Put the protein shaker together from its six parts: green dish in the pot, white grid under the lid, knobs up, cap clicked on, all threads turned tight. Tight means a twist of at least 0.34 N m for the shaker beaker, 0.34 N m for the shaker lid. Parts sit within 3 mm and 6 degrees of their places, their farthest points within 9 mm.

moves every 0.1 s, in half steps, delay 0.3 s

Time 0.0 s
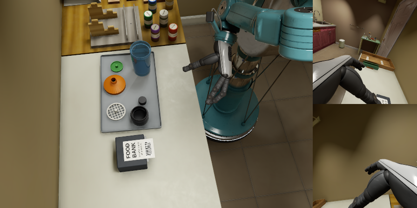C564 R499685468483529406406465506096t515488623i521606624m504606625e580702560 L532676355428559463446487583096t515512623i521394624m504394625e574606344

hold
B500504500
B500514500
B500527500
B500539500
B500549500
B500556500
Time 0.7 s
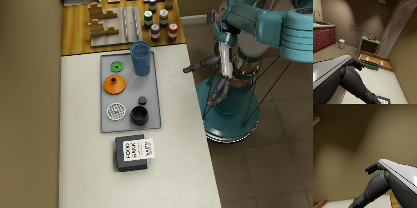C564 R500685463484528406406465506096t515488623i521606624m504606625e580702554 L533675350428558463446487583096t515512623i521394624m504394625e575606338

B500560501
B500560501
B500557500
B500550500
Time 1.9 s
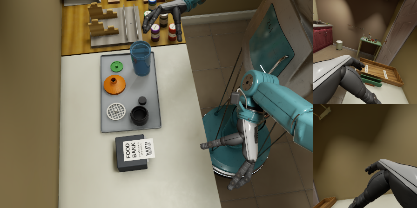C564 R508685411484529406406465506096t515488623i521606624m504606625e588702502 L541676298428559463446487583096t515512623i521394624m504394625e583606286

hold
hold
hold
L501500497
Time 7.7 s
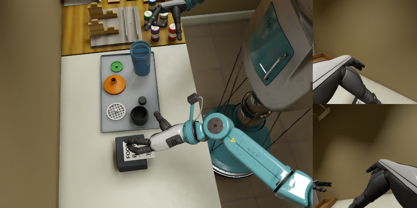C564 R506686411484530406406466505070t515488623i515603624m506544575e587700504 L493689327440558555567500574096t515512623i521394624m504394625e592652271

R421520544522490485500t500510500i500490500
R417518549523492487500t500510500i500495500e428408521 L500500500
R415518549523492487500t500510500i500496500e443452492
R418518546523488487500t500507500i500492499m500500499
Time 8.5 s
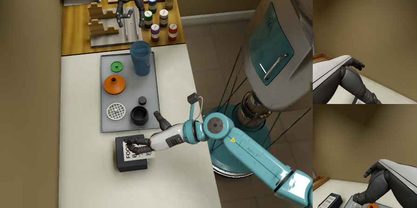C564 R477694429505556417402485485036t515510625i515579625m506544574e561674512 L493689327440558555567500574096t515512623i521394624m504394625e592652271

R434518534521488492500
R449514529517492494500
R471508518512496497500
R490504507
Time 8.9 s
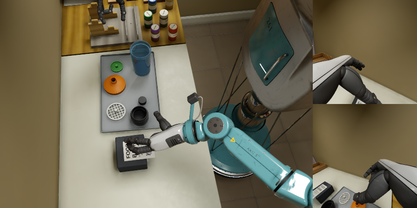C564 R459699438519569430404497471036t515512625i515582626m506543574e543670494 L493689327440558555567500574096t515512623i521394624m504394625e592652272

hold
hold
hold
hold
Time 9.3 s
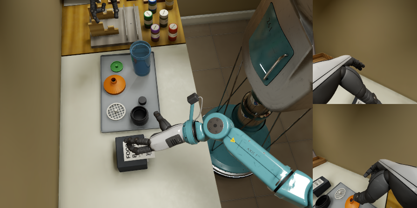C564 R456700441522572434405500469036t515512625i515582626m506544575e539666489 L493689327440558555567500574096t515512623i521394624m504394625e592652272

R500502500 L500502500
R500510500e500516500 L500510500e503528501
R500522500e501534497 L500522500e505554502
R500534500e501550497 L500534500e507568501
R498542501e499556498 L497542499e505574502
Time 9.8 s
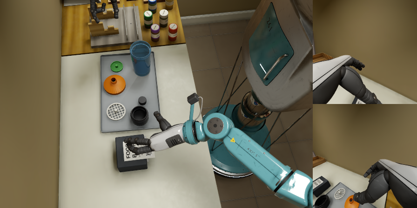C564 R456701441521572434405500469036t515512625i515582626m506544575e539667489 L493690327440558555567500574096t515512623i521394624m504394625e592654272

R500552500e498562496 L498552501e504580503
R499556498e500562496 L500556500e504580505
R499550498e499556498 L500548500e504570503
R500544500e498552501 L500542500502498499500e501562502
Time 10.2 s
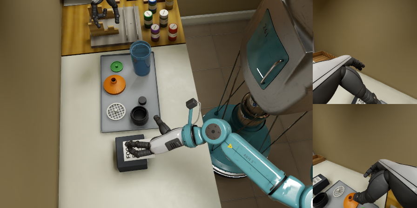C564 R456710441522572434405500469036t515512625i515582626m506544575e539679488 L492700327440558555568500574096t515512623i521394624m504394625e593670272

R500538500e499550503 L500538500e500556500
R500540500e499552503 L500542500500500500500e500556500
R500542500e499552503 L500544500e501558502
R500542500e499550503 L500540500e501558502
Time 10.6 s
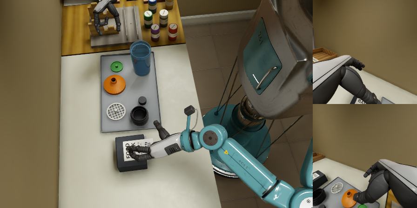C564 R456720441521572434405500469036t515512625i515582626m506544575e539691488 L493709327440558555567499574096t515512623i521394624m504394625e594684272

R500538500e497548504 L498536501e500554500
R500540500e497550504 L500540500e498554501
R500542500e497552504 L500542500e500558500
R500540500e497552504 L500542500e499560503
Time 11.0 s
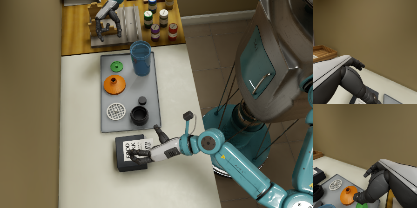C564 R456729441521572434405500469036t515512625i515582626m506544575e539702489 L492718327440558555567500574096t515512623i521394624m504394625e594696273

R500538500e497552504 L501540502e499558503
R500540500e497552504 L500540500e499558503
R500540500e497552504 L500538500e499558503
R500540500e497552504 L500540500e500562504
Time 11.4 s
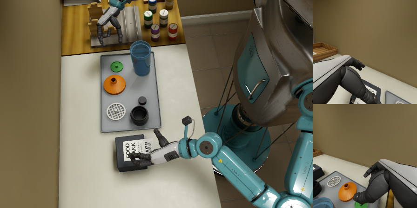C564 R456737441521572434405500469036t515512625i515582626m506544575e538713490 L493727327440558555567500574096t515512623i521394624m504394625e594708273

R501538502e497554504 L500538500e501566506
R501532502e497554504 L500532500e499568507
R500520500e495544503 L501522502e497560508
R500508500e497526499 Le502546513
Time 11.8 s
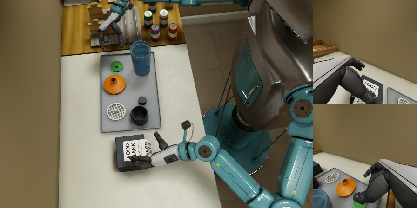C564 R456746441521572434405500469036t515512625i515582626m506544575e538724491 L493736327440558555567500574096t515512623i521394624m504394625e594721274

R502500499
hold
hold
hold
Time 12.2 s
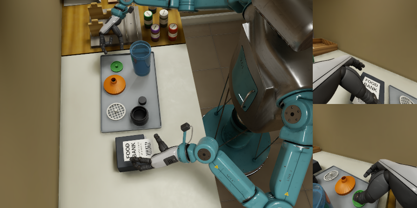C564 R456748441521572434405500469036t515512625i515582626m506544575e537731491 L493738327440558555567500574096t515512623i521394624m504394625e594731276

hold
Re500494509
Re500480524
Re501470530
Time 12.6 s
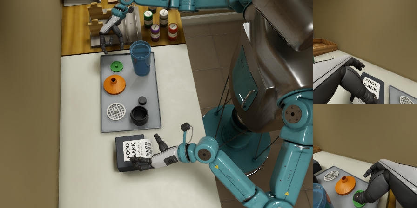C564 R456749441521572434405500469036t515512625i515582626m506544575e537731491 L493738327440558555567500574096t515512623i521394624m504394625e594731276

Re501468530
Re500466529
Re499466525
Re497466521
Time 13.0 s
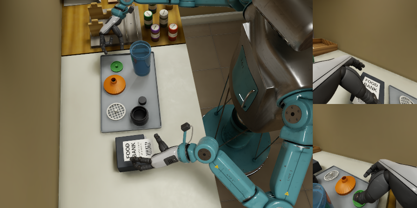C564 R456748441521572434405500469036t515512625i515582626m506544575e538725496 L493738327440558555567500574096t515512623i521394624m504394625e594730276

Re498466519
Re497466517
Re495466513
Re496468511
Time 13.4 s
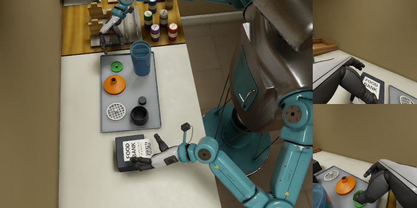C564 R456749441521572434405500469036t515512625i515582626m506544575e537718501 L493738327440558555567500574096t515512623i521394624m504394625e594731276

hold
hold
hold
R500508496t500502500i500496500
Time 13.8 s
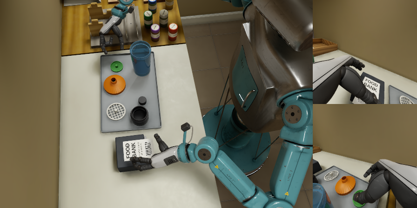C564 R456749441521572434405500469036t515512625i515582626m506544575e536712503 L493738327440558555567500574096t515512623i521394624m504394625e594731276

R500516491t500508500i500491500
R501530488498500501500t500511500i500488500
R501542488t500511500i500488500
R501548488497500499500t500511500i500494500
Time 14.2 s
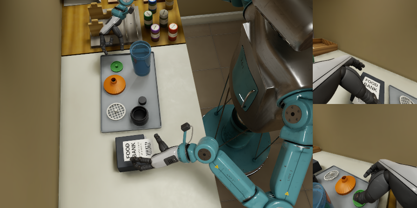C564 R456750440521572434405500469032t515514625i515578626m506544575e536713503 L493738327440558555567500574096t515512623i521394624m504394625e594731276

R502550490t500504500i500494500
R501544493t500505500
R500534496t500508498i501490498m500500499
R501524497t500502500i500499500
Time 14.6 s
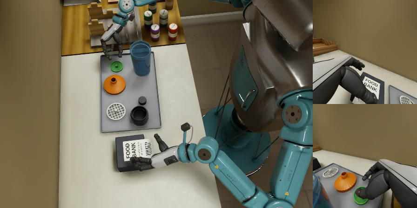C564 R456760437522571433405500469014t515526625i515568626m506544575e536718500 L493738327440558555567500574096t515512623i521394624m504394625e594731276

R500518500
Rt500498500
hold
hold
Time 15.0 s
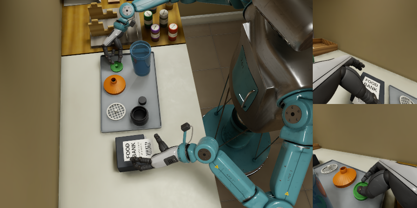C564 R456765437522571433405500469009t515530625i516563625m506544574e536721498 L493738327440558555567500574096t515512623i521394624m504394625e594731276

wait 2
R500510500
R502520499
R502524499
R502520499e498504496
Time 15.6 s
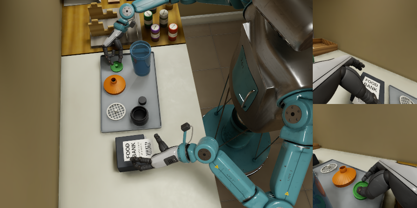C564 R456766437521571433405500469010t515529624i516564626m506544574e536721497 L493738327440558555567500574096t515512623i521394624m504394625e594731276

R502512499
hold
hold
hold
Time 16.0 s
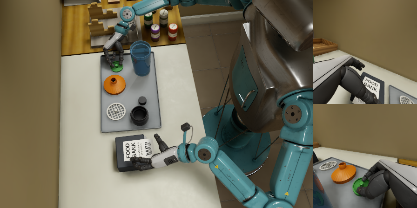C564 R456770437522571433405500469010t516529624i516564626m506544574e536723497 L493738327440558555567500574096t515512623i521394624m504394625e594731276

hold
Rt499504500i500494500
hold
Ri500494499
Rt500504500i501493499m500500501
Ri501494500
Rt501500500i500499500
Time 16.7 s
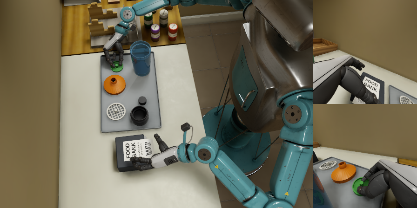C564 R457771437522571433405500469004t515532624i516560626m506544574e536723497 L493738327440558555567500574096t515512623i521394624m504394625e594731276

Rt501505498i501496498m500500499
Rt501510497i501491496m500500497
Rt500509497i501493497
Rt500504499i501496499m500500497
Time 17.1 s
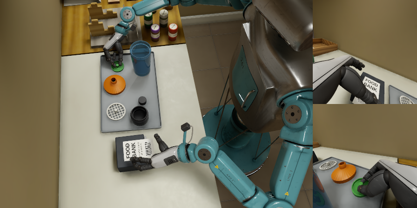C564 R457771437522571433405500469003t515533625i516557626m506543575e536722497 L493738327440558555567500574096t515512623i521394624m504394625e594731276

R500494500m500500497
R500480500m500500497
R500458500500504500500t500505499i500494498m500500497
R502438499499510498500
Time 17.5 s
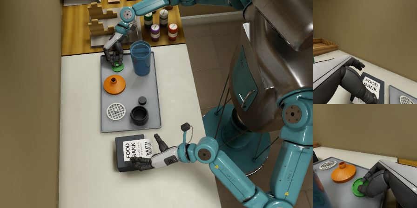C564 R457771437522571433405500469001t515534624i516557625m506544571e536722497 L493738327440558555567500574096t515512623i521394624m504394625e594731276

R505420496499516498500t501506499m500500497
R507404488500520500500
R512398479500522500500t501507498i501494498m500500497e510434540
R517398470498522501500t501509497i501492497
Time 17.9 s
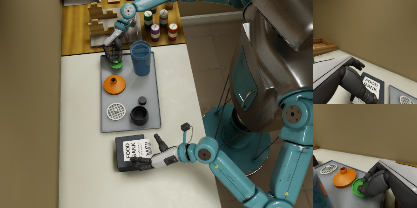C564 R457760437519571432403500474002t515534624i516556625m506544568e538716503 L493738327440558555567500574096t515512623i521394624m504394625e594731276

R522406458497522499500t501510497i502491497m500501498
R528414447499522498500t501511497i502490497m500501498
R531428434499522498500t501512496i502488496
R534444424499522498500t501512496
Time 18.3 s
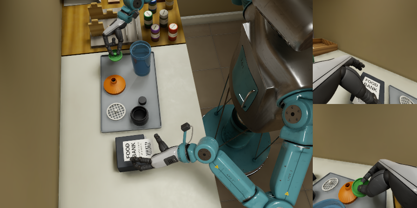C564 R459739431507571430401499490001t515534624i516556625m506544565e540703510 L493738327440558555567500574096t515512623i521394624m504394625e594731276

R539466415499522498500m500500499
R543484409500524500500
R544504406500524500500
R544520406498524501500e457524428
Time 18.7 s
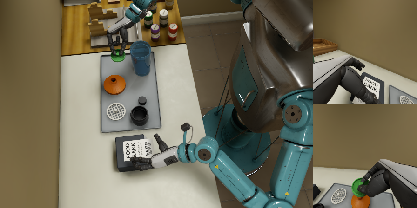C564 R466725417496571430400500505001t515535624i516556625m506545563e536699506 L493738327440558555567500574096t515512623i521394624m504394625e594731276

R544536410498524501500t501510497i502489496e459530420
R542550416498522501500t501506499i501493498e465538413
R537562420500522500500t501505499i501495498m500500501e471548407
R535570425500524500500e481552405
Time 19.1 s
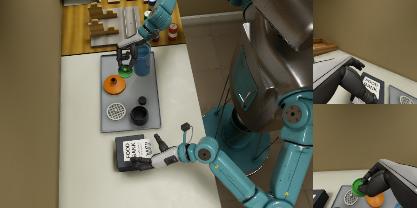C564 R475727397484571431403500523001t515535624i516556625m506545563e527704492 L493738327440558555567500574096t515512623i521394624m504394625e594731276

R533578435500524500500m500499502e492554409
R529582444500522500500t500506498e502556417
R519576460500518500500e509550436
R510558480500512500500e511534462
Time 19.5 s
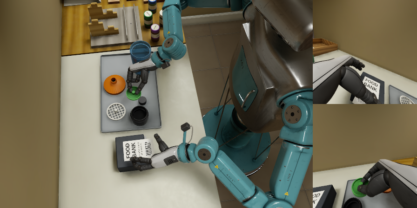C564 R482741380472570435408500539002t515534625i516556625m506545564e522715472 L493738327440558555567500574096t515512623i521394624m504394625e594731276

R505536493500508500500
R502516499
R500504500
hold
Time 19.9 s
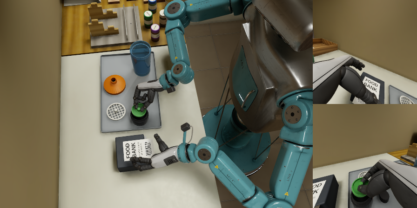C564 R486755373465571438413500550001t515534624i516557625m506544565e524723462 L493738327440558555567500574096t515512623i521394624m504394625e594731276

R500500500
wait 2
R500508500
R500514500
R500518500
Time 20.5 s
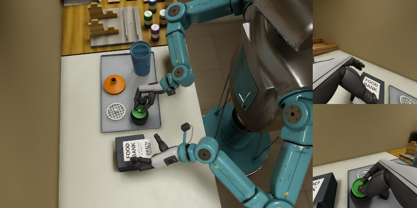C564 R486756373464571439414500551001t515534624i516557625m506544565e524723462 L493738327440558555567500574096t515512623i521394624m504394625e594731276

R499518498
R500518500
R500516500
R500510500
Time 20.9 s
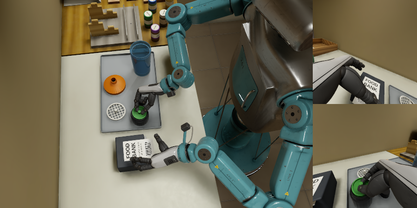C564 R486759373464571439414500550001t515534624i516557625m506544565e525725462 L493738327440558555567500574096t515512623i521394624m504394625e594731276

R500504500
hold
hold
Rt501504499i500496499
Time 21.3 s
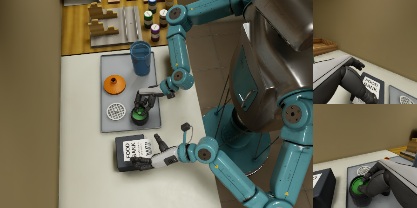C564 R486762373464571439414500550001t515534624i516557625m506544565e526726462 L493738327440558555567500574096t515512623i521394624m504394625e594731276

Rt500501500i500499500
Rt500499500i500501500
Rt500499500i500501500
Rt500498500i500502500
Rt500498500i500503500
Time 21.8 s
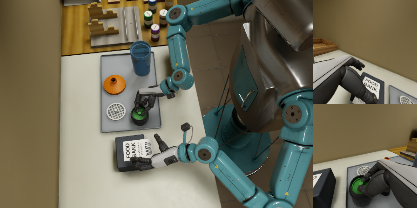C564 R486762373464571439414500550002t515534624i516557626m506544565e526726462 L493738327440558555567500574096t515512623i521394624m504394625e594731276

Rt500497500i500503500
Rt500498500i499504500m500499503
Rm500498504
Rm500498504
